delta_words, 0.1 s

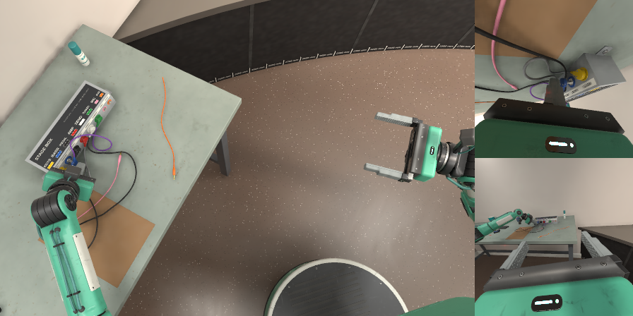R 290 712 266, -95 7 30, 29 -5 95, 110. L -449 922 272, -14 72 68, -91 -36 20, 0. Camera 959, -1 95 31, 100 1 0

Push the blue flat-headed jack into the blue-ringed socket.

R right 0 tipaway 0 L left 1 away 1 open 1
